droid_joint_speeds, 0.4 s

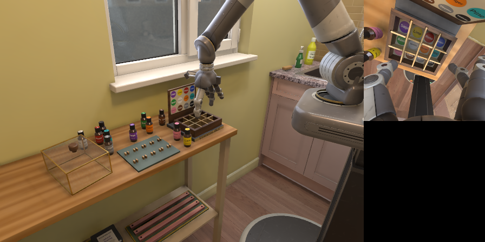R joints -29 29 -25 116 5 46 66, 538 55 110, 0 -2 -100, 8 -100 2, 122, tips 0 -76 176, 30 120 161, 0 69 178, -30 125 157. Torso joints 818. Base. Camera 64 930 543, 51 -73 -45, -83 -56 -1

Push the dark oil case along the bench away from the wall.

[-0.11, -0.09, 0.04, 0.14, -0.25, -0.17, -0.26, 0.39, 0.000, 0.024, -0.001, 0.000, 0.000, 0.000, 0.000, -0.037, -0.001, 0.000, 0.000, 0.000, 0.000, 0.000, 0.000, 0.000]
